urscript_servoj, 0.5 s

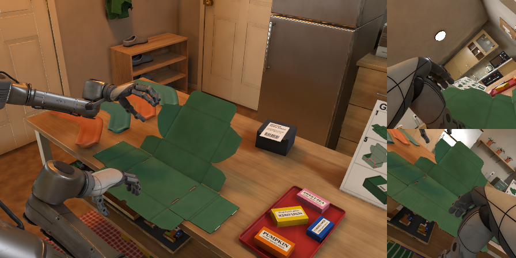R joints 34 23 -74 127 -15 -107 82, 493 -18 45, 27 -2 -96, 96 -4 28, 78, tips 11 4 134, 25 97 136, 7 99 135, -11 99 131. L joints 59 46 -78 53 17 59 57, 776 159 155, 26 -78 -57, -15 55 -82, 78, tips 11 -4 134, 25 -98 136, 6 -98 135, -11 -99 131. Torso joints 736. Base. Camera 65 -634 700, 67 55 -50, 65 -76 3
servoj([0.6005, 0.4066, -1.2949, 2.2143, -0.2679, -1.8694, 1.4323]) # right
rq_move(63) # right
set_thumb([0.011, 0.004, 0.134]) # right
set_index([0.025, 0.097, 0.136]) # right
set_middle([0.007, 0.099, 0.135]) # right
set_ring([-0.011, 0.099, 0.131]) # right
servoj([1.0293, 0.7960, -1.3638, 0.9327, 0.2994, 1.0251, 0.9894]) # left
rq_move(64) # left
set_thumb([0.011, -0.004, 0.134]) # left
set_index([0.025, -0.098, 0.136]) # left
set_middle([0.006, -0.098, 0.135]) # left
set_ring([-0.011, -0.099, 0.131]) # left
set_torso([0.736])
set_base([0.000, 0.000, 0.0000])

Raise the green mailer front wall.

servoj([0.5685, 0.4923, -1.4904, 2.0568, -0.7237, -1.6904, 1.6144]) # right
rq_move(89) # right
set_thumb([0.012, 0.008, 0.134]) # right
set_index([0.025, 0.094, 0.135]) # right
set_middle([0.007, 0.093, 0.135]) # right
set_ring([-0.011, 0.094, 0.131]) # right
servoj([1.1619, 0.8823, -1.5615, 1.0935, 0.0768, 0.9215, 1.1518]) # left
rq_move(12) # left
set_thumb([0.010, 0.006, 0.134]) # left
set_index([0.025, -0.108, 0.136]) # left
set_middle([0.006, -0.108, 0.135]) # left
set_ring([-0.011, -0.109, 0.131]) # left
